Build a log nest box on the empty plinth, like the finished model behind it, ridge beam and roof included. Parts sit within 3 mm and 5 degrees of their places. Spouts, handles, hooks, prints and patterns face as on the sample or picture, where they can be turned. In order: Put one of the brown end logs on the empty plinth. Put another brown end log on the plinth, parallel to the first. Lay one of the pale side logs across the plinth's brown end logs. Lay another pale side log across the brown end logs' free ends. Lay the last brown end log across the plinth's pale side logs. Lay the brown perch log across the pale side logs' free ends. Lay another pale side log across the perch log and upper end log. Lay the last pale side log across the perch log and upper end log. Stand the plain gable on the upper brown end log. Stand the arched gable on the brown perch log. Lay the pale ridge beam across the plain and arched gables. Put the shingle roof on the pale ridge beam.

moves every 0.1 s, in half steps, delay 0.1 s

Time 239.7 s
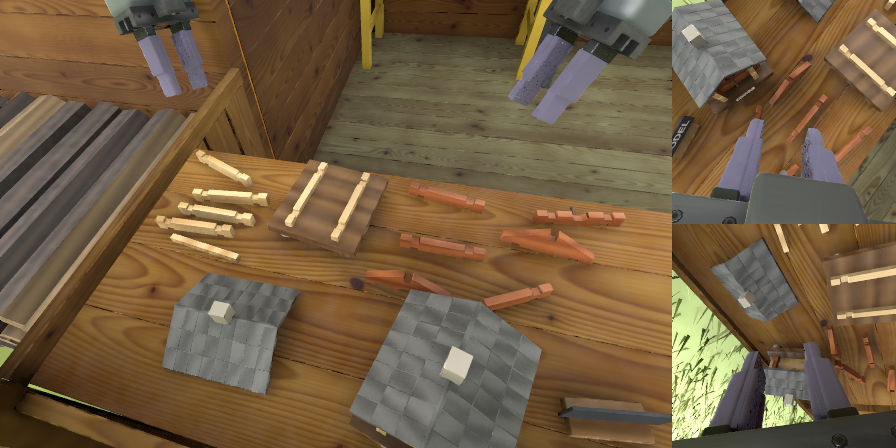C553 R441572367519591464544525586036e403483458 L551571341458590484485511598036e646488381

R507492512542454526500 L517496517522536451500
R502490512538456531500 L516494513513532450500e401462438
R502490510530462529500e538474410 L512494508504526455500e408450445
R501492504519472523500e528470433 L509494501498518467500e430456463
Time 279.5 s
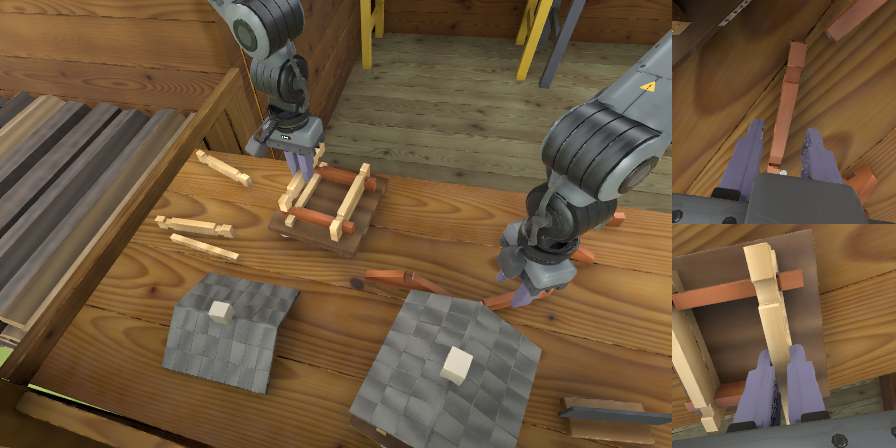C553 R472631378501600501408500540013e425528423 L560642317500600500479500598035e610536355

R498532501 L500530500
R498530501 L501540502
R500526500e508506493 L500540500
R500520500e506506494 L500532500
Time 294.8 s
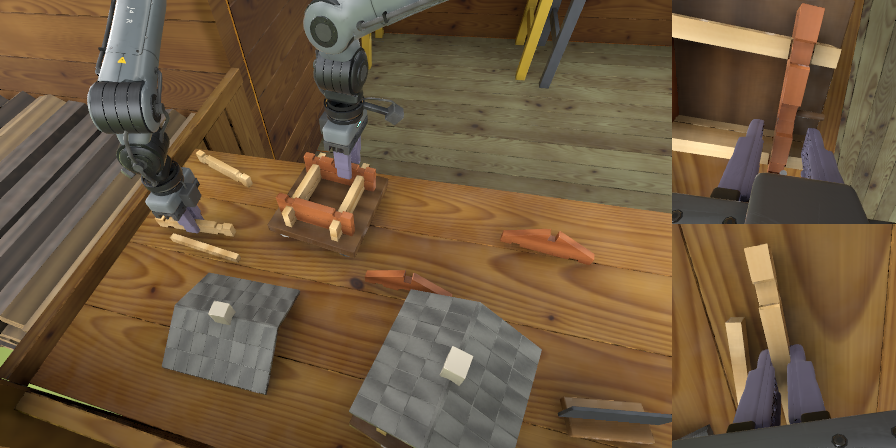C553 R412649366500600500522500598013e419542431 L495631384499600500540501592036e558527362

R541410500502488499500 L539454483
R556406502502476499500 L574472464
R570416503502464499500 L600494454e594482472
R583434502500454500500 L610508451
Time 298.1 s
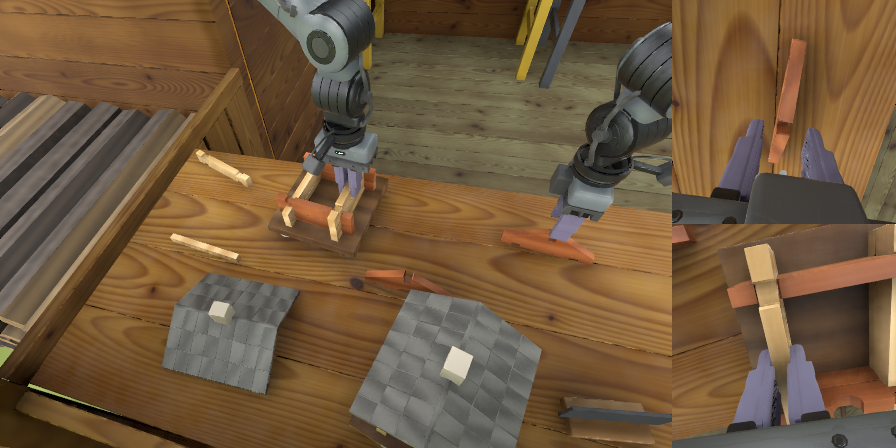C553 R495632368500600500408500540013e446528410 L585636343500600500539500592036e642529369

hold
hold
hold
R500498500
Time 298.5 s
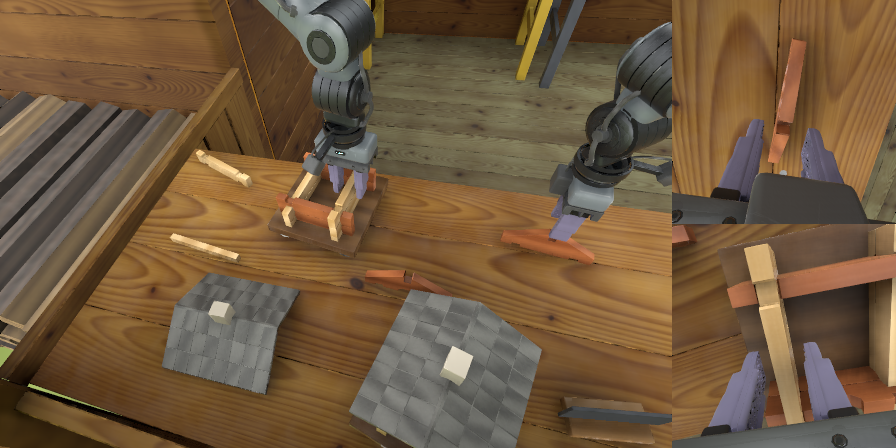C553 R495632368500600500408500540036e446528410 L585636343500600500539500592036e642529369

R500480500
R496462502
R487450505
R474448514500496500500
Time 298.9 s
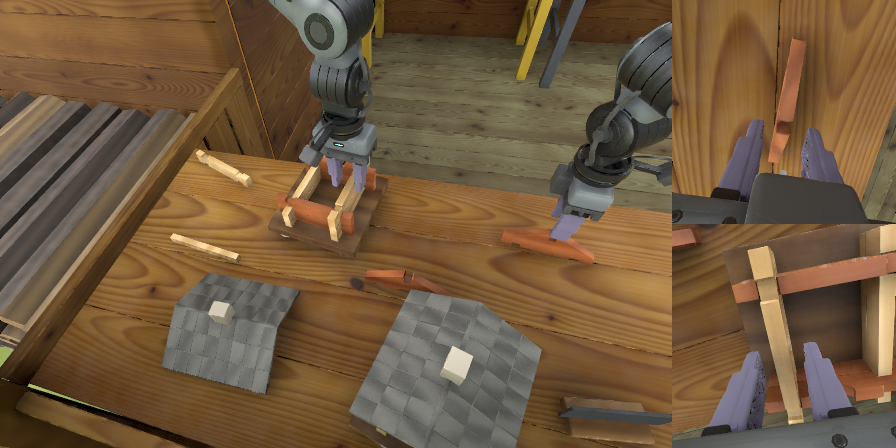C553 R494625368500600500408500540036e443524411 L585636343500600500539500592036e642529369

R440472533500486500500
R406500549500472500500e425480550
R393520558503452501500e419480560
R393528558500436500500
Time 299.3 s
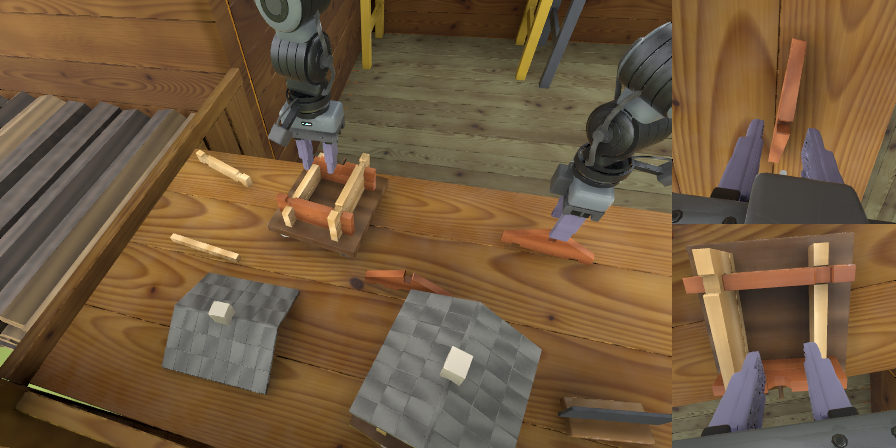C553 R476623378500600500402500519036e428518421 L585636343500600500539500592036e642529369

R394530556500430500500
R392530557500430500500
R394532556500430500500e435510577 L500500500
R395532558500428500500e433538589
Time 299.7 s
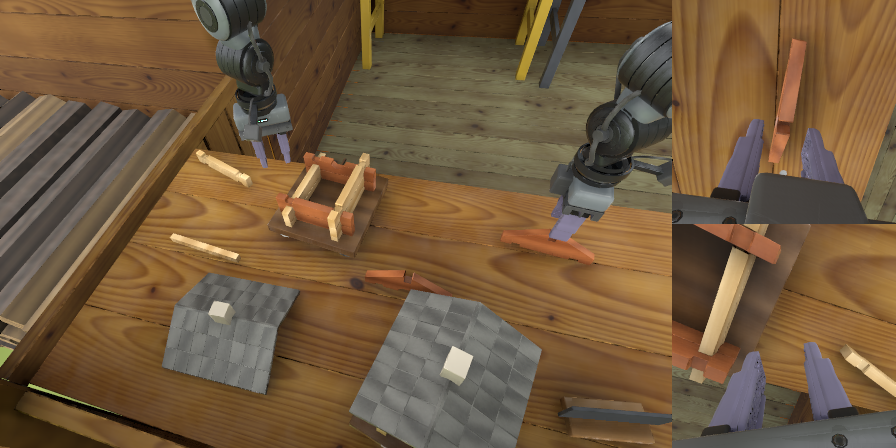C553 R452630390500600500406500466036e413519438 L585636343500600500539500592036e642529369

R393532558501428502500e438550595
R393532558501432502500e445548600
R397530554500444500500e460532590
R408532548500460500500e472526579 Le498498496
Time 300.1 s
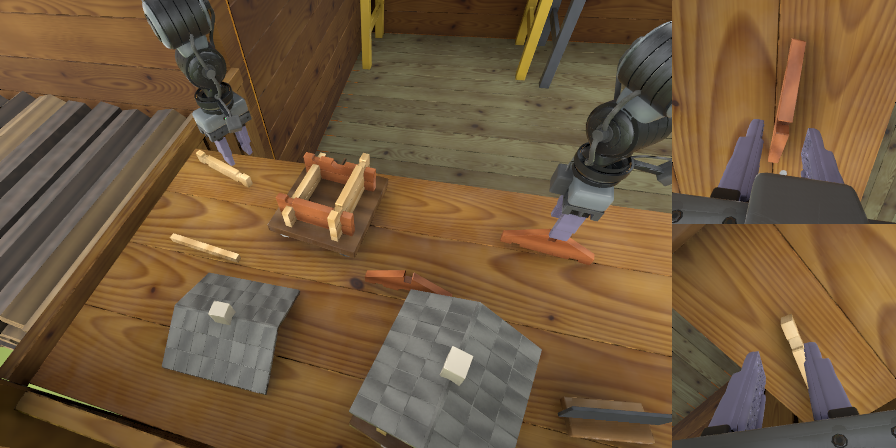C553 R428637403500600500434500425036e401528459 L585636343500600500539500592036e642529369

R433528536500478500500e484522554
R460522522500492500500e492514527
R483512507
hold
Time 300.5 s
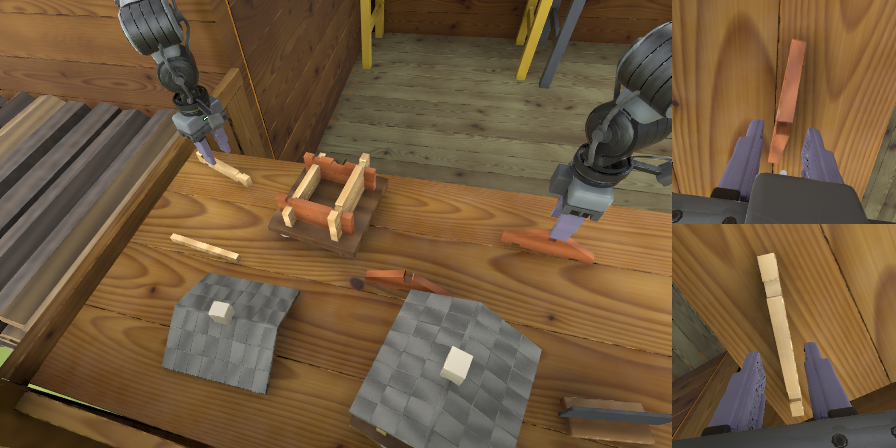C553 R418642409500600500442500419036e399532467 L585636343500600500539500592036e642530369

hold
hold
R500512500
R500526500
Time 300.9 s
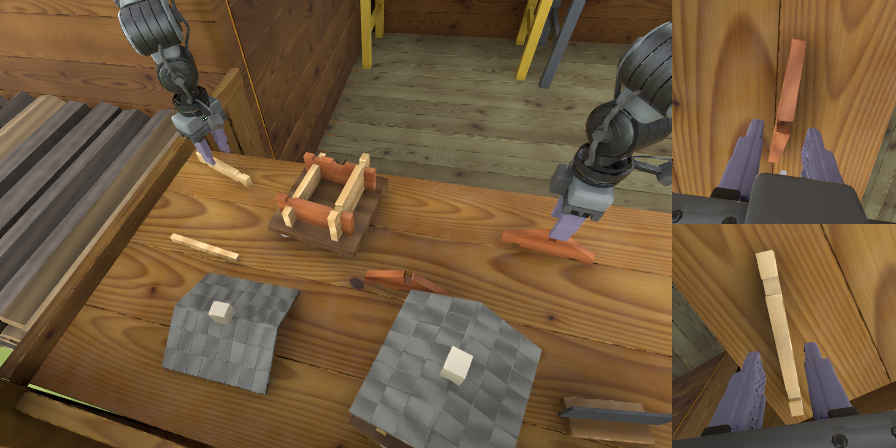C553 R418643409500600500442500419036e399532467 L585636343500600500539500592036e642529369

R500536500501500502500
R500540500
R500536500
R500526500
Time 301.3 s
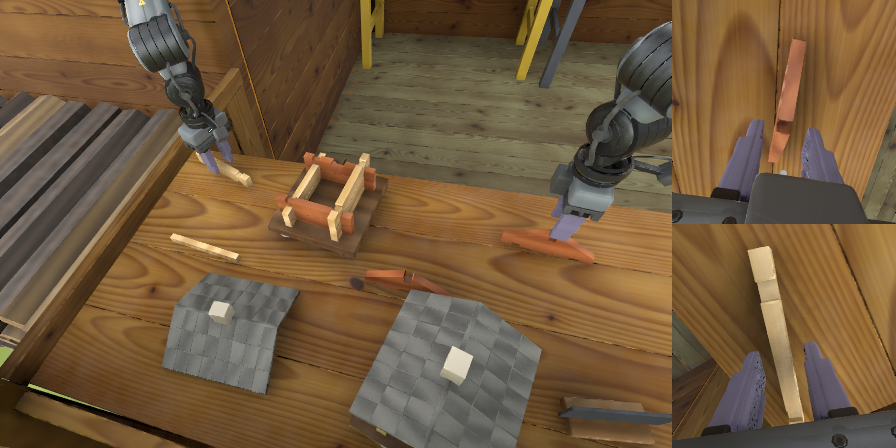C553 R418651409499600501442500419036e400536464 L585636343500600500539500592036e642529369

R500514500
hold
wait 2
R500498500500500500464
hold
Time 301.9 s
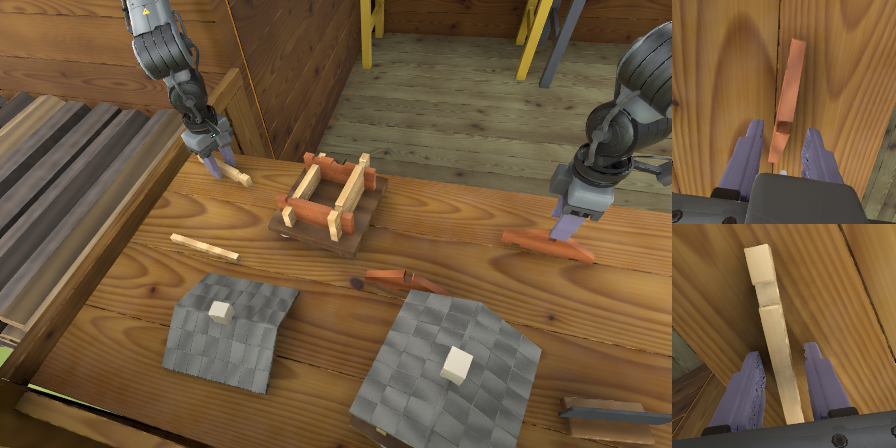C553 R418653409499600500442500419036e400537463 L585636343500600500539500592036e642529369

hold
hold
hold
hold
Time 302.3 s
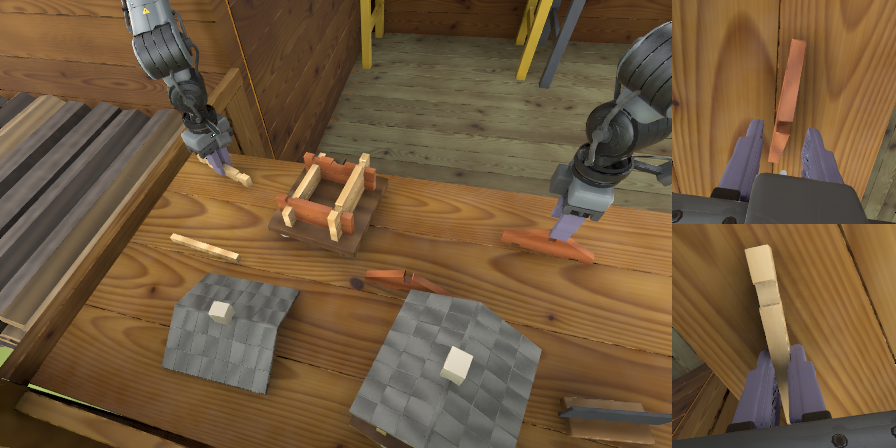C553 R418653409499600500442500419013e400537463 L585636343500600500539500592036e642529369

hold
hold
R502490499
R509474495
R527454483500508500500
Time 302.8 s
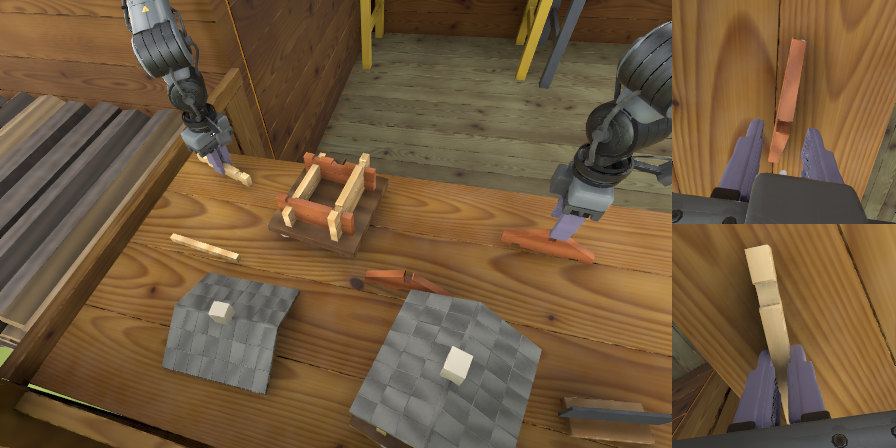C553 R419650408499600500442500419013e400536464 L585636343500600500539500592036e642529369

R555440468500522500500
R572438456500538500500
R575444457500554500500
R573450458500564500500e520484448 Le499500498
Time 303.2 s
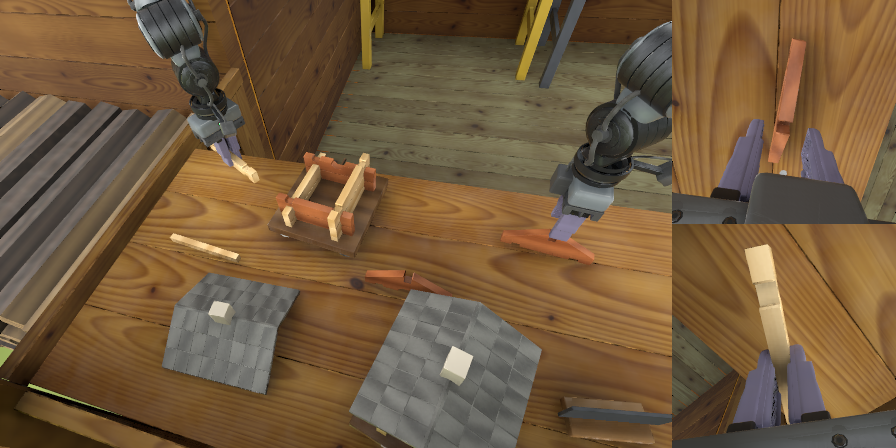C553 R433637400499600500421499438013e402532456 L585636343500600500539500592036e642529369

R571452459500568500500
R571450459500568500500
R571452459500568500500
R573454458500568500500e535470440
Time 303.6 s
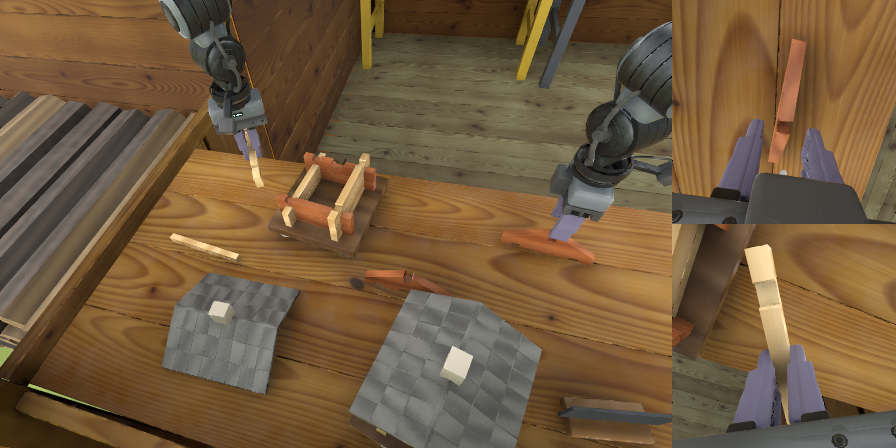C553 R449626391499600500401499486013e408530444 L585636343500600500539500592036e642529369

R573456458500568500500e546452434
R575470457500562500500e556450431
R578494455499552498500e561470432
R567512461500536500500e553502443
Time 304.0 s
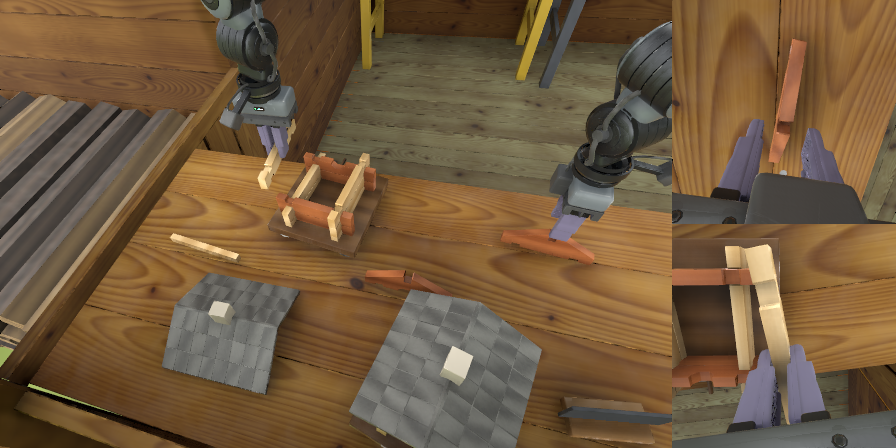C553 R466620381499600500405499532013e420520429 L585636343501600500539500592036e642529368

R543522474500518500500e534514466
R519520489
R505508497
hold
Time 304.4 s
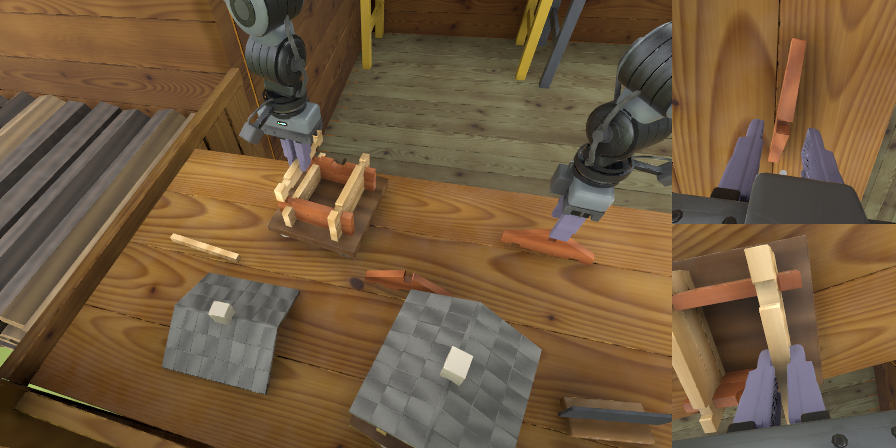C553 R472623378499600500408499539013e425523424 L585636343500600500539500592036e643530369

hold
R498502501500502500500
hold
R500500500
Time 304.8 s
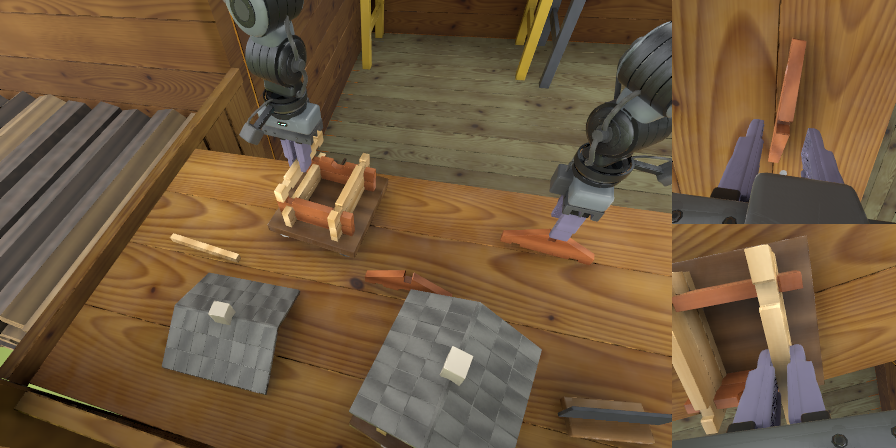C553 R472623378499600500408499540013e425523424 L585636343500600500539500592036e643530369

R500508500 L500506500
R500524500 L500518500
R501534502 L501532502500502500500
R501532502 L501540502
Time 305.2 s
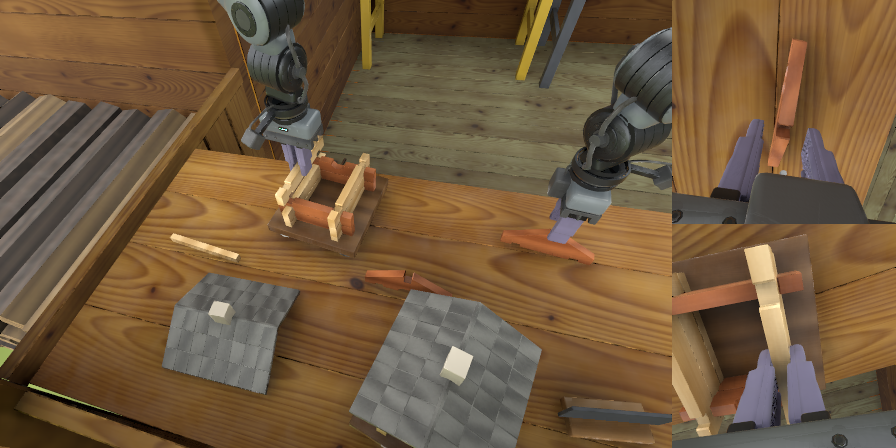C553 R472628378499600500408499540013e425526423 L585640343500600500539500592036e642531368

R500526500 L500540500e486510492
R499520498 L500532500
R499512498 L500520500
R501506502
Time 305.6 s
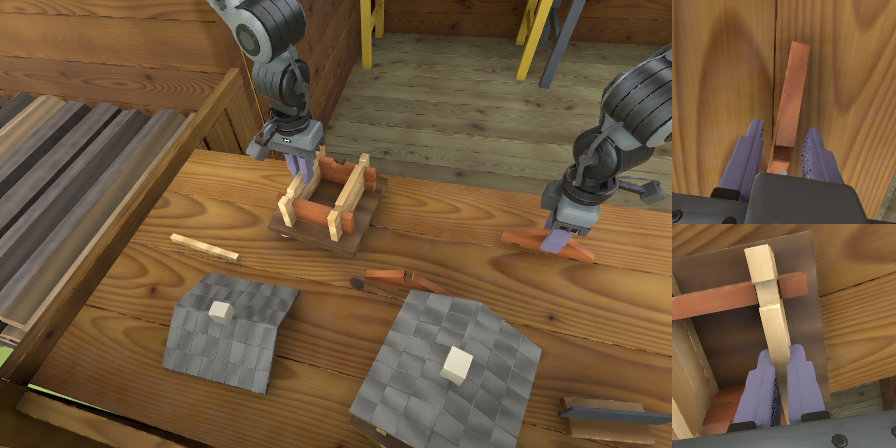C553 R472632377500600501408499540013e426528422 L585647343500600500539500592036e639534367

L500502500
hold
hold
R501504502500500500521 L501500502501500502464
hold
